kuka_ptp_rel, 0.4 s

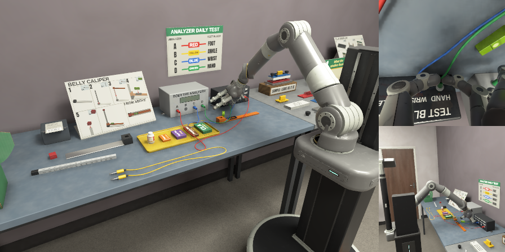R joints 95 41 -4 90 27 28 -133, 2 -738 34, 11 -49 -86, 99 3 12, 0, tips 0 -15 158, 30 124 157, 0 9 160, -30 120 161. Torso joints 664. Base. Camera 933 467 604, -43 -79 -43, -88 48 -1

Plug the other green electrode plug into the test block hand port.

PTP_REL {A1 -0.33, A2 0.68, A3 -0.33, A4 -1.10, A5 -0.33, A6 0.51, A7 0.38}
GRIP(0.0)
SET_ring({ring_x 0.0, ring_y 3.1, ring_z -3.3})
